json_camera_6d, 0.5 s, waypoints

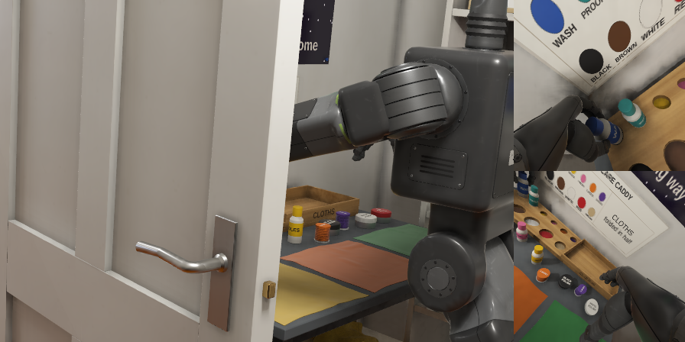R 291 -26 1977, -8 98 20, -80 -18 57, 96, tips 15 -12 123, 21 106 124, 4 106 125, -13 107 122, -28 104 102. L -273 70 1777, -7 98 20, 71 19 -68, 33, tips 15 -23 124, 23 -71 125, 6 -69 125, -10 -43 56, -22 -42 51. Base. Camera 537, 8 -98 -20
{"right": {"position": [0.291, -0.026, 1.977], "rotation": [-0.592, 0.112, -0.798, -0.802, -0.184, 0.568], "gripper": 0.096, "thumb": [0.015, -0.012, 0.123], "index": [0.021, 0.106, 0.124], "middle": [0.004, 0.106, 0.125], "ring": [-0.013, 0.107, 0.122], "little": [-0.028, 0.104, 0.102]}, "left": {"position": [-0.273, 0.070, 1.777], "rotation": [0.704, -0.097, 0.703, 0.707, 0.190, -0.681], "gripper": 0.033, "thumb": [0.015, -0.023, 0.124], "index": [0.023, -0.071, 0.125], "middle": [0.006, -0.069, 0.125], "ring": [-0.010, -0.043, 0.056], "little": [-0.022, -0.042, 0.051]}, "base": [0.000, 0.000, 0.000]}

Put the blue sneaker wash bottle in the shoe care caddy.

{"right": {"position": [0.291, -0.026, 1.977], "rotation": [-0.592, 0.113, -0.798, -0.802, -0.186, 0.568], "gripper": 0.096, "thumb": [0.015, -0.012, 0.123], "index": [0.021, 0.106, 0.124], "middle": [0.004, 0.106, 0.125], "ring": [-0.013, 0.107, 0.122], "little": [-0.028, 0.104, 0.102]}, "left": {"position": [-0.273, 0.080, 1.779], "rotation": [0.705, -0.097, 0.703, 0.706, 0.190, -0.682], "gripper": 0.018, "thumb": [0.015, -0.040, 0.120], "index": [0.022, -0.063, 0.123], "middle": [0.006, -0.061, 0.122], "ring": [-0.010, -0.044, 0.055], "little": [-0.021, -0.042, 0.051]}, "base": [0.000, 0.000, 0.000]}
